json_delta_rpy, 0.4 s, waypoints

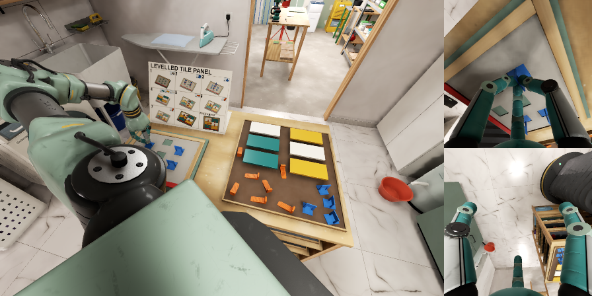R 345 -476 267, 0 0 -100, 0 100 0, 142, tips 0 -82 147, 71 41 147, -71 41 147. L 157 696 58, -1 0 -100, 84 54 -1, 0, tips 0 9 146, 5 -5 146, -7 -5 147. Base. Head 50 50. Camera 73 59 642, 42 49 -77, 76 -65 0

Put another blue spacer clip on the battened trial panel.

{"right": {"position": {"x": -0.1, "y": 0.1, "z": 0.1}, "rotation": {"roll": 0.1, "pitch": 0.0, "yaw": 0.0}}, "left": {"position": {"x": -0.4, "y": -4.2, "z": -1.7}, "rotation": {"roll": 3.2, "pitch": -0.6, "yaw": 0.0}, "grip": 0.02, "thumb": {"thumb_x": 0.0, "thumb_y": 2.2, "thumb_z": 0.6}, "index": {"index_x": 1.8, "index_y": -1.1, "index_z": 0.2}, "middle": {"middle_x": -2.2, "middle_y": -1.6, "middle_z": 0.1}}, "head": {"pan": -0.1, "tilt": 0.0}}
